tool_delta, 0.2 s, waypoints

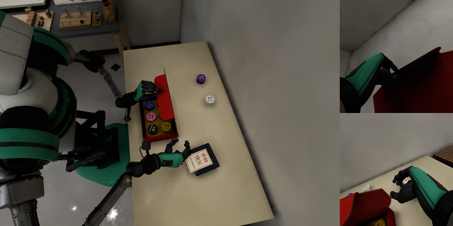R 52 672 187, 36 53 77, 92 -6 -39, 26, tips 15 26 124, 24 67 126, 6 67 125, -10 40 66, -21 39 59. L -37 628 415, 100 2 10, -2 100 -1, 0, tips 16 -44 122, 16 -58 126, 6 -45 63, -10 -43 56, -22 -42 51. Base. Camera 854, 1 90 44, 100 -1 0

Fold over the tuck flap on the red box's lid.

R500501501500500500501t500500500i501500500m500500500r500501500l500500500 L499514507497500500500t500498499i502511496r499500500l500500500 B500500500
